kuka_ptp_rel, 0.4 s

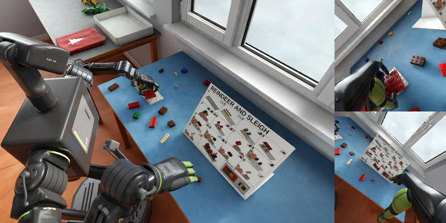R joints 107 72 -69 121 103 -84 19, 380 -243 337, 0 0 -100, 83 56 0, 96, tips 15 -12 123, 21 106 124, 4 106 125, -13 107 122, -28 104 102. L joints -42 53 37 139 41 -73 40, 310 401 61, 1 -2 -100, -96 -29 -1, 36, tips 15 -12 112, 15 -81 113, 6 -45 63, -11 -43 56, -22 -42 51. Torso joints 328. Base. Camera 374 -456 875, 3 66 -75, 100 -7 -2

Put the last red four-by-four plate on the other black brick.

L: PTP_REL {A1 -3.51, A2 -5.62, A3 10.74, A4 -6.56, A5 4.02, A6 1.02, A7 -6.53}
L: GRIP(20.1)
